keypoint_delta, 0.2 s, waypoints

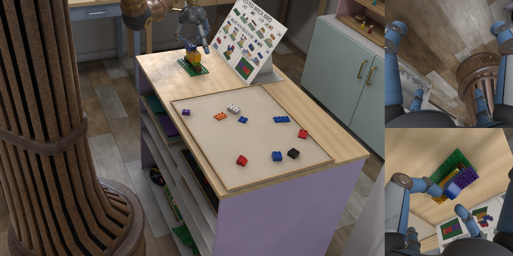R 46 881 1741, 3 100 -6, 89 0 46, 41, tips 0 -30 162, 140 0 163, 0 30 162, -140 0 163. L -676 1147 1788, 0 100 0, 86 0 51, 195, tips 0 110 179, 110 0 179, 0 -110 179, -110 0 179. Base. Camera 1787, 3 62 78, 100 -5 0

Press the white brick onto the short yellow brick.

R486484477497500497504500503t500500500i505500495m500500500r495500496 L500500500500500500500500500 B500500500
